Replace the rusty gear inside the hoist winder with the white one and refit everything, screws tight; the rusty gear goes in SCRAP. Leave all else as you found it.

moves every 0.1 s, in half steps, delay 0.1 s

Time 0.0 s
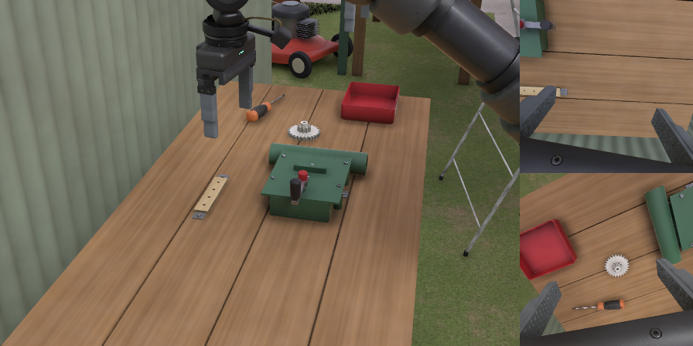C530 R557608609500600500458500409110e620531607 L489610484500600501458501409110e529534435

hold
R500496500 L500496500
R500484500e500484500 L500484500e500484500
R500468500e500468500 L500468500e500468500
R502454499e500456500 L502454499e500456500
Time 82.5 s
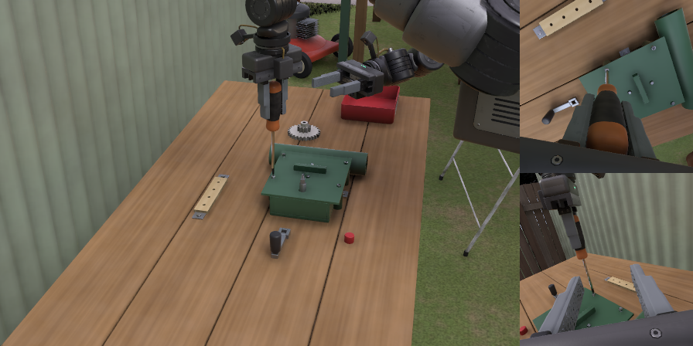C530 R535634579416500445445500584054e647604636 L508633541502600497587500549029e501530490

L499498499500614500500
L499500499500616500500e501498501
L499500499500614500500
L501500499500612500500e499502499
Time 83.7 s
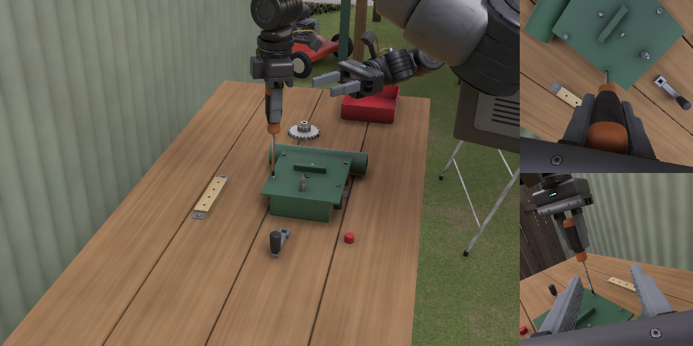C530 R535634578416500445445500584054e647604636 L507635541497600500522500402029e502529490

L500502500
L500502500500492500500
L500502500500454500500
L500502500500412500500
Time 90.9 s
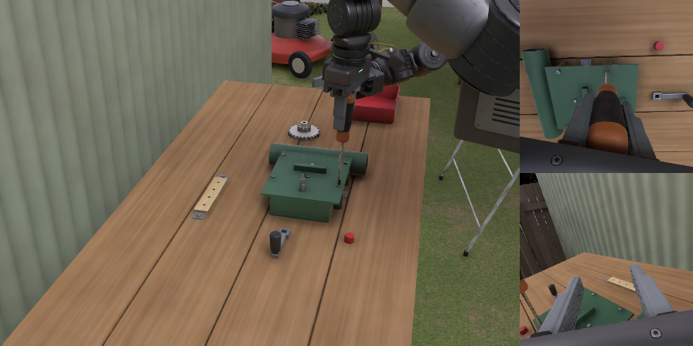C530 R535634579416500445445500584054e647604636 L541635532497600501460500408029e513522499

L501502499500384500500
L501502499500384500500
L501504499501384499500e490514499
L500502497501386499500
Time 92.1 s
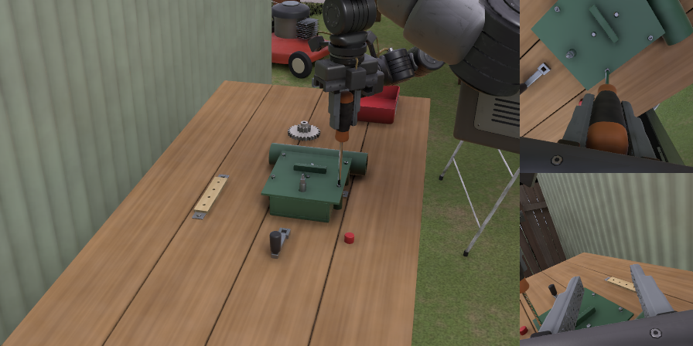C530 R535634579416500445445500584054e647604636 L541635532501600497587501550029e507530497

L501502501501384499500
L501502501503384500500
L501502501503386500500e489512492
L501502501503384500500
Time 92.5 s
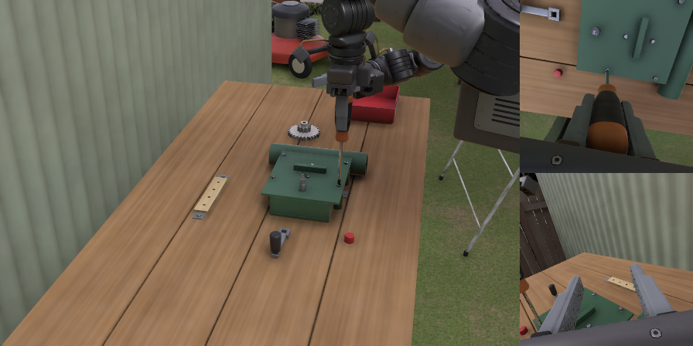C530 R535634579416500445445500584054e647604636 L542635532502600499521501598029e504533495

L500502503501386499500
L499502501501384499500
L499502501501384499500e491512494
L499502501503386500500
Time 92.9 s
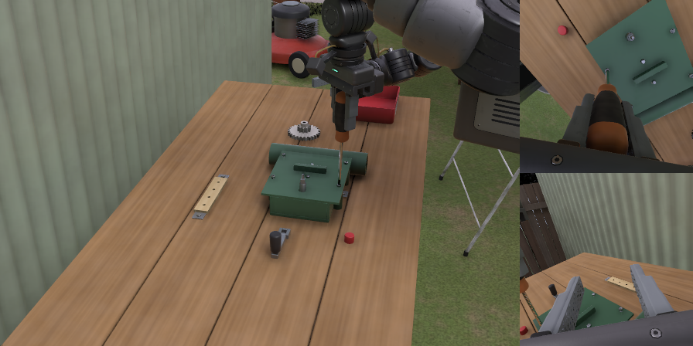C530 R535634579416500445445500584054e647604636 L542635532502600501442500581029e502536494

L500502500503384500500
L499502501503384500500e499506501
L499502501501394499500
L499496501
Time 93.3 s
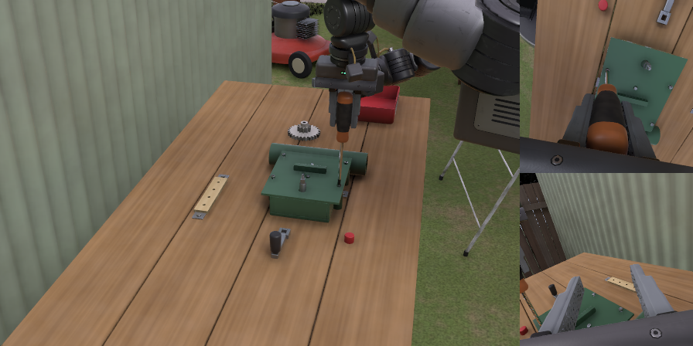C530 R535634579416500445445500584054e647604636 L541635532500600503401500512029e501537494

L500490500500502500500
L500490500500558500500
L501494499500596500500
L501498499500612500500e503488497
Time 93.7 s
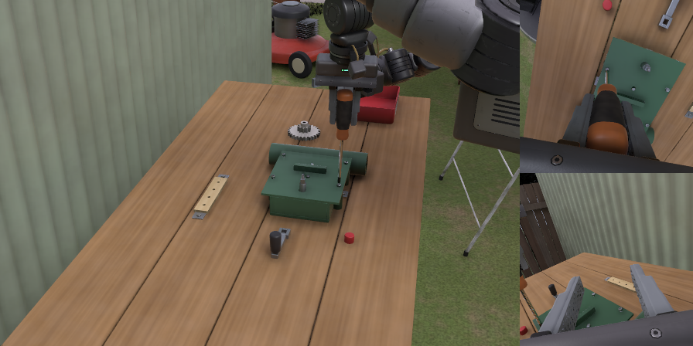C530 R535634579416500445445500584054e647604636 L541634532501600503403500524029e501537494

L500498500500614500500
L500498500500614500500
L501500499500614500500
L500500497500614500500e511486506
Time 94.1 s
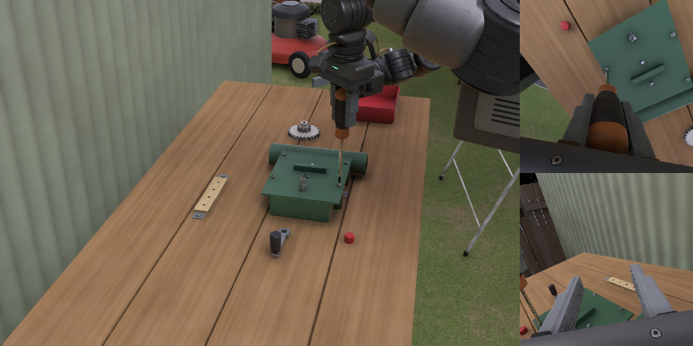C530 R535634579416500445445500584054e647604636 L542633533503600502444500583029e501535493

L500500497499614501500
L501498499500614500500
L500498500500614500500
L499500499500614500500e514484508
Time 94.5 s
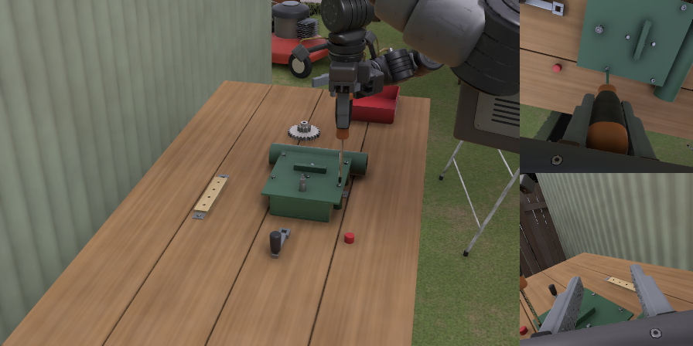C530 R535634579416500445445500584054e647604636 L542633532503600499534500594029e503532494

L499500499500614500500
L500500500500616500500
L500498500500616500500e514486508
L500498500500616500500
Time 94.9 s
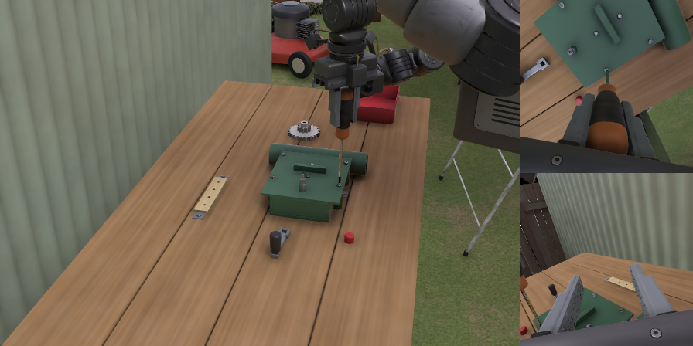C530 R535634579416500445445500584054e647604636 L541634532501600497592500538029e506530496

L499500499500614500500e516482507
L499500499500614500500
L500498500500614500500
L500498500500614500500e516482504
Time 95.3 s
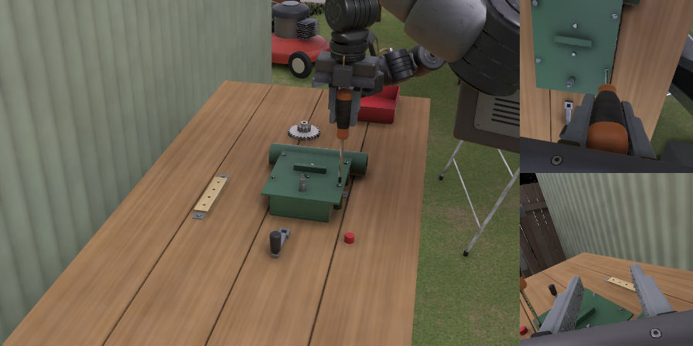C530 R535634579416500445445500584054e647604636 L541634532499600497590500457029e509526498

L500500500500614500500
L500500500499614501500
L500500500499606501500
L500506500500568500500
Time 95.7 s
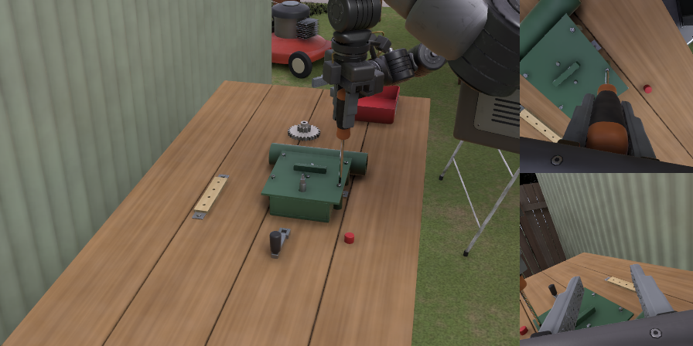C530 R535634579416500445445500584054e647604636 L541634532497600499529500404029e512523498

L499512499
L499510499499504499500
hold
hold
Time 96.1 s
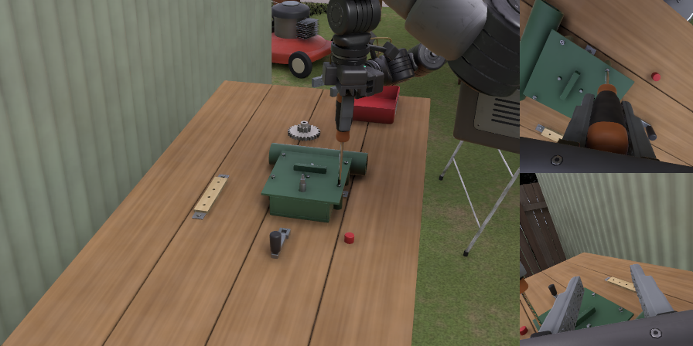C530 R535634579416500445445500584054e647604636 L541635532497600500509500400029e512524499

L501504499500500500500
hold
hold
L500502500500452497500
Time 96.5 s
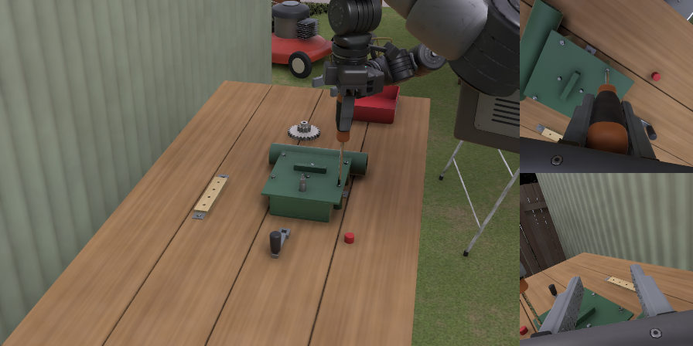C530 R535634579416500445445500584054e647604636 L541635532496600500509500400029e512524499

L500502500501406499500e494508500
L501502499500388500500
L501502499500384500500
L501502499501382499500
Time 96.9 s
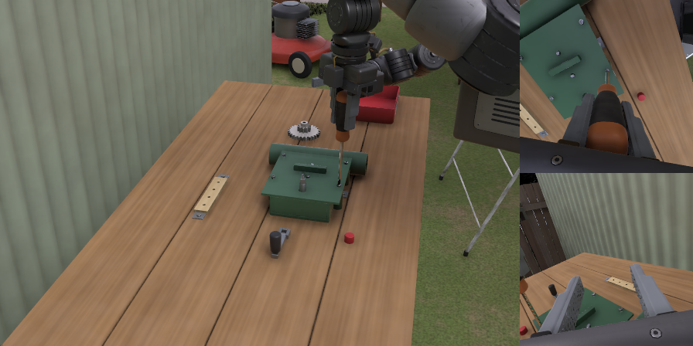C530 R535634579416500445445500584054e647604636 L541635532497600498566500425029e511525499

L501502499501384499500e486514492
L501502499501384499500
L503502500501384499500
L503502500501382499500
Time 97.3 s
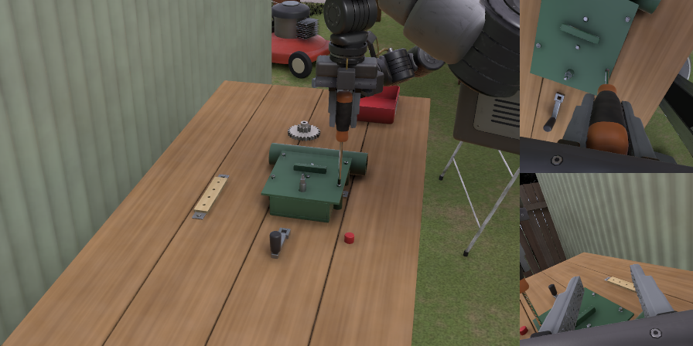C530 R535634578416500445445500584054e647605636 L541635532500600497600500498029e508528498

L503502500501384499500e486514492
L503502500501384499500
L503502500501384499500
L501502501501384499500
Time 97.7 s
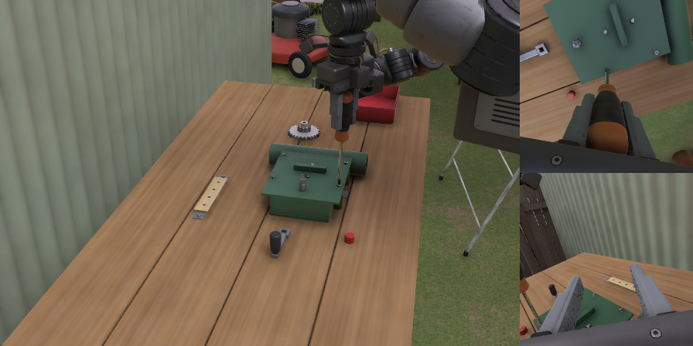C530 R535634579416500445445500584054e647604636 L541635532502600498568501573029e506531496

L501502501501384499500e486516492
L501502501501384499500
L501502501501386499500
L500502503501384499500e491514494
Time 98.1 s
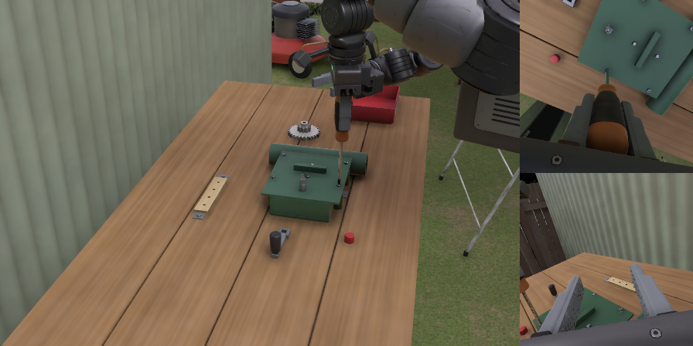C530 R535634579416500445445500584054e647604636 L542635532503600500502500600029e503534495

L500502503501382499500
L500502503501382499500
L499502501503384500500e496510499
L500502500503384500500
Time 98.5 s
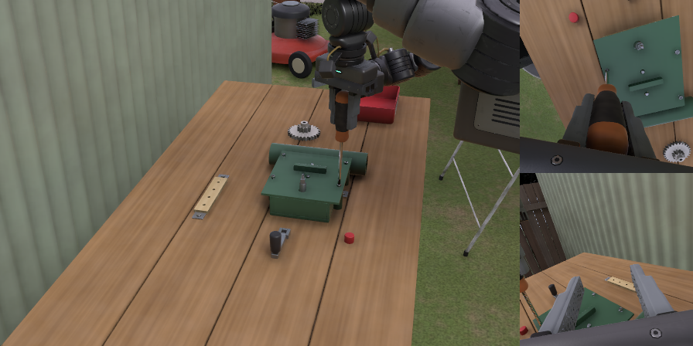C530 R535634579416500445445500584054e647604636 L541635532502600502420500560029e501537494

L500502500503394500500
L499496501501444499500
L499490501500502500500
L501490501500558500500e501484496
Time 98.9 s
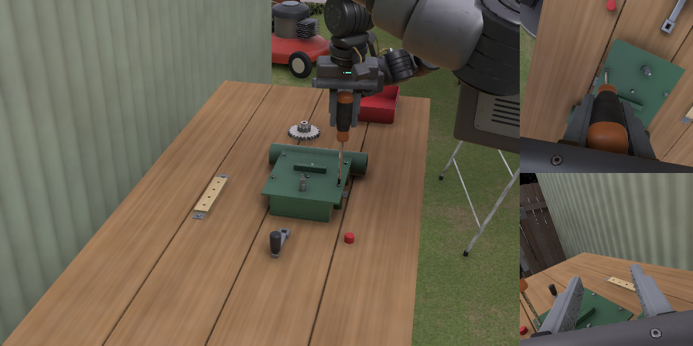C530 R535634579416500445445500584054e647605636 L541634532500600503400500510029e501538494

L503494500500594500500e503486497
L501498499500610500500
L500500497500614500500
L499500499500614500500e506488500
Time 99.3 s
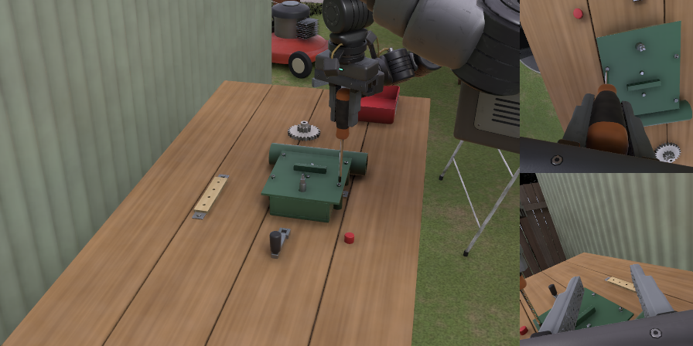C530 R535634579416500445445500584054e647604636 L542633532502600502428500570029e501536493

L500498500500614500500
L501498499499614501500
L501500499500614500500e510488507
L501500499500614500500
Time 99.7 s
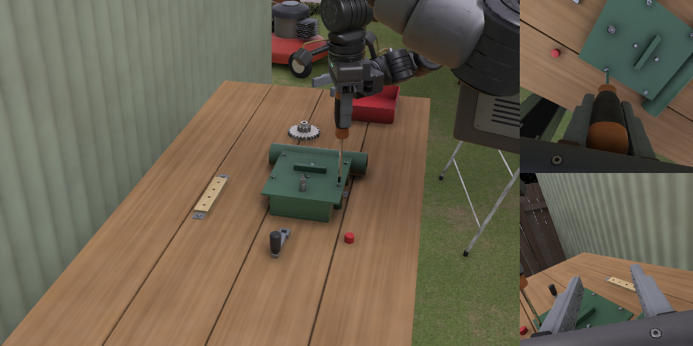C530 R535634579416500445445500584054e647605636 L542633532503600500505500600029e502534493

L499498499500612500500
L499498499500614500500e514484508
L500500500500614500500
L501500499500616500500
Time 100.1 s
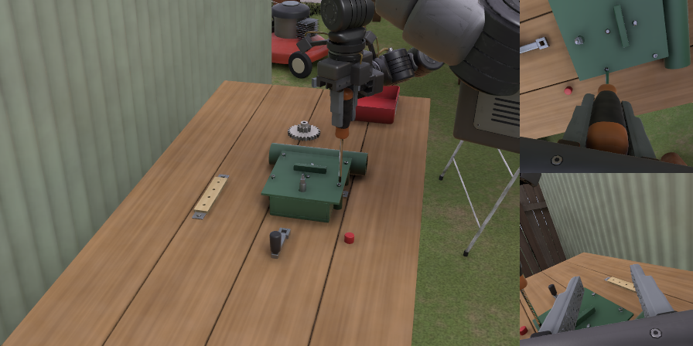C530 R535634579416500445445500584054e647604636 L541633532502600498577500564029e505531495

L500498500500614500500e517482508
L499498499500614500500
L499500499499614501500
L500500500500614500500
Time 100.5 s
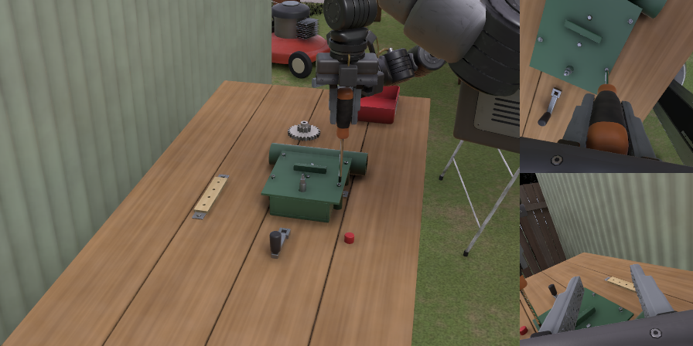C530 R535634579416500445445500584054e647604636 L541633532500600497599500486029e508527497

L500500500500614500500e513484504
L499498499500614500500
L497498500500614500500
L500500500499616501500e510486501
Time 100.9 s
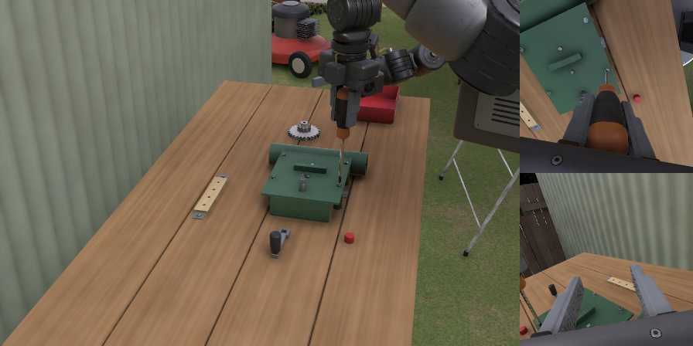C530 R535634579416500445445500584054e647604636 L541633532497600499556500417029e511524498

L500502500499608501500
L500506500499568499500
L500510500
L500510500500504500500
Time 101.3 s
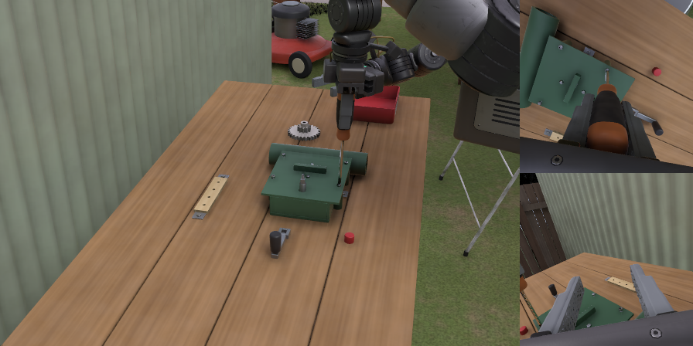C530 R535634579416500445445500584054e647605636 L541634532497600500499500400029e512523498

hold
hold
hold
L499502499500452500500
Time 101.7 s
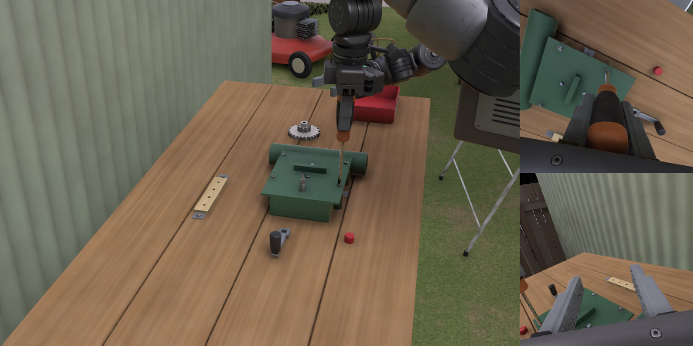C530 R535634579416500445445500584054e647604636 L541635532496600500497500400029e512524499

L499502499501406499500e494508500
L499502499501384499500
L501502499500384500500
L501502499500386500500
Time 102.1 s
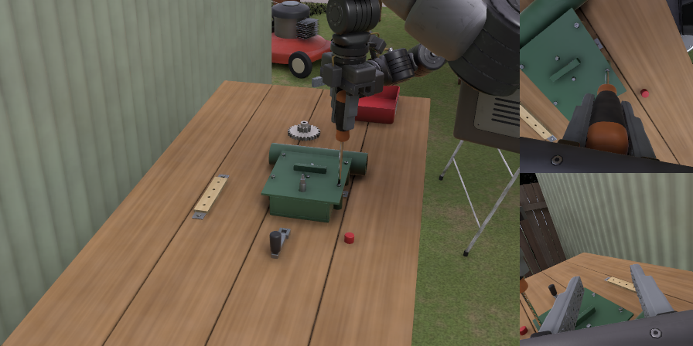C530 R535634579416500445445500584054e647604636 L541635532497600498557500418029e511525499

L501502499501384499500e489514494
L501502499501384499500
L503502500501382499500
L503502500501382499500
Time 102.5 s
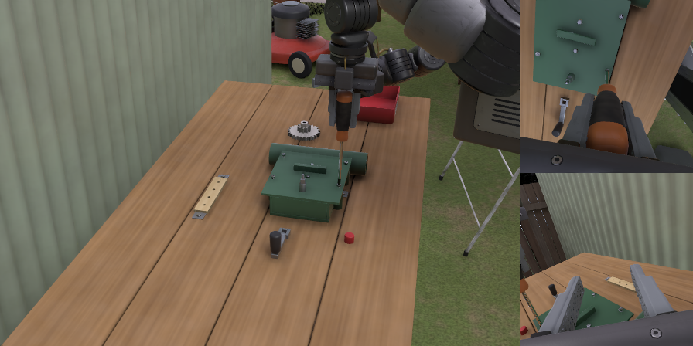C530 R535634579416500445445500584054e647605636 L541635532499600497599501487029e509528498

L503502500501384499500e484516490
L503502500501386499500
L503502500501384499500
L501502501501384499500
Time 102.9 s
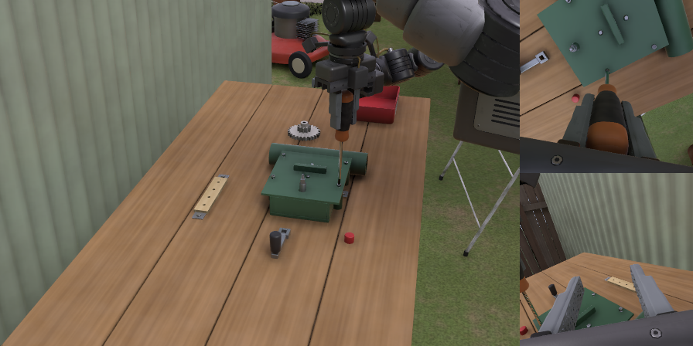C530 R535634579416500445445500584054e647605636 L541635532501600497576501565029e506531496

L501502501501384499500e484514490
L501502501501384499500
L501502501501384499500
L501502501501384499500e489514492
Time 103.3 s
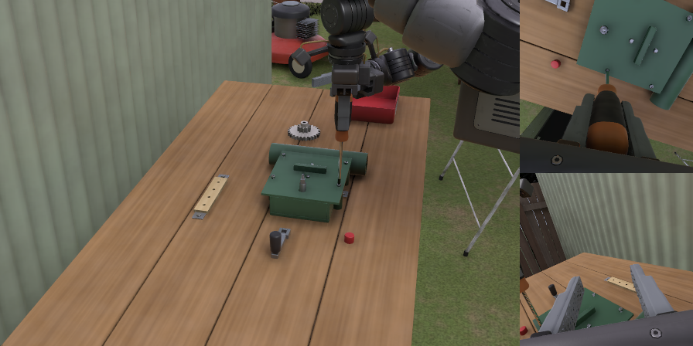C530 R535634579416500445445500584054e647604636 L541635532503600499503500600029e503534495

L501502501501384499500
L500502503501384499500
L500502503501386499500e496510499
L499502501503384500500
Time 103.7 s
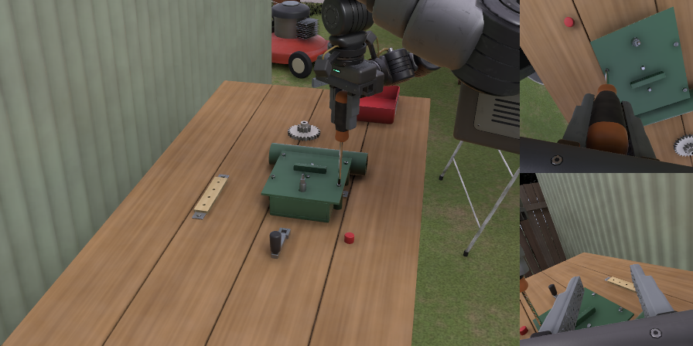C530 R535634579416500445445500584054e647605636 L541635532502600501435500576029e501537494

L500502500503394500500
L500496500
L501490501501502499500
L501488501500558500500
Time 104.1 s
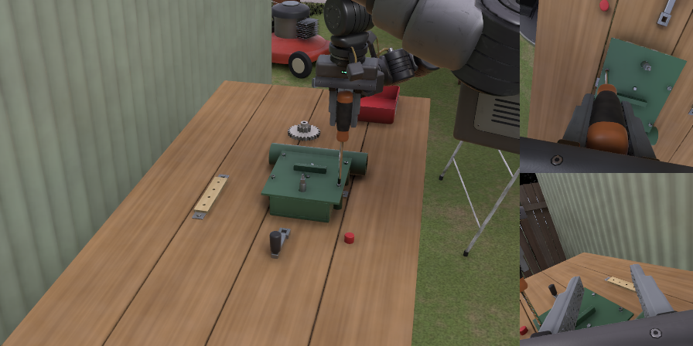C530 R535634579416500445445500584054e647605636 L541634532501600503402500521029e501538494

L500494500500596500500e503486497
L501498499500612500500
L501500499500614500500
L499500499500614500500e507488501
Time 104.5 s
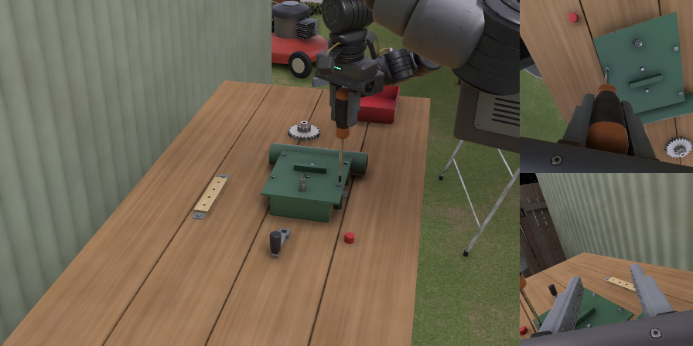C530 R535634579416500445445500584054e647604636 L542633532503600502437500577029e501536493

L499500499500614500500
L501498499499614501500
L501498499499616501500
L500498500500614500500e513484507
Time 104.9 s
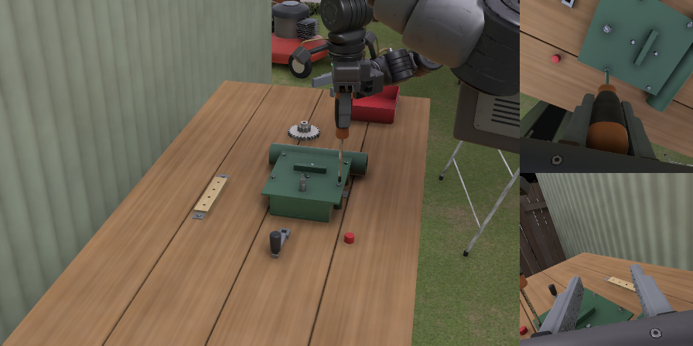C530 R535634579416500445445500584054e647604636 L542633532503600499516500599029e502533494

L499500499500612500500
L499500499500614500500
L501500499500616500500e514484508
L499498499500616500500
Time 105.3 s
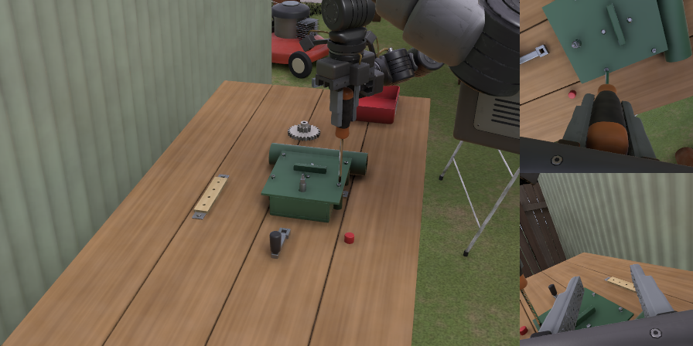C530 R535634579416500445445500584054e647605636 L541633532502600497583500555029e505531495

L499498499500614500500
L500500500499614499500e514484508
L499500499499614501500
L499500499500614500500
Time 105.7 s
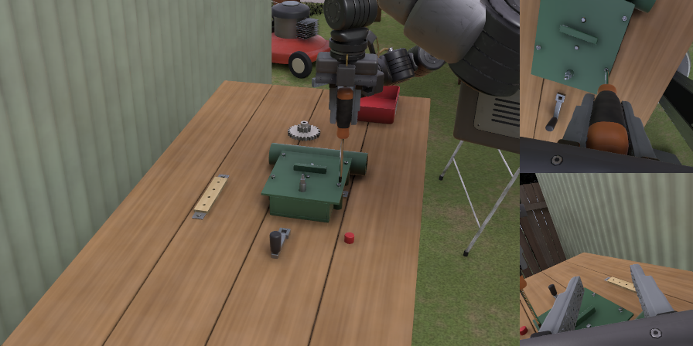C530 R535634579416500445445500584054e647604636 L541633532499600497597500474029e508527497

L500500500500614500500
L499498501500614500500e514484503
L499498501500614500500
L500498500500614500500
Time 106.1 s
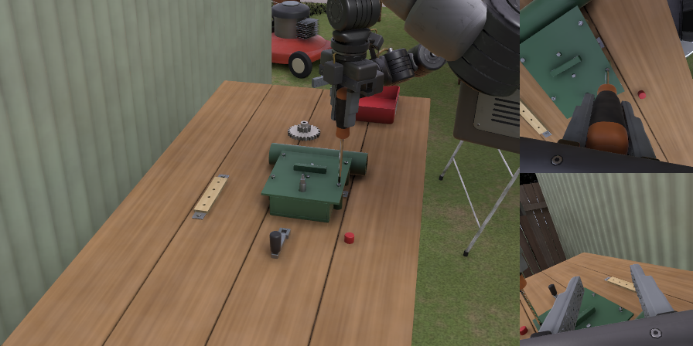C530 R535634579416500445445500584054e647604636 L541633532497600499546500411029e511524498

L501500499500606500500
L500506500499568501500e506498506
L500512500499526501500
L500510500
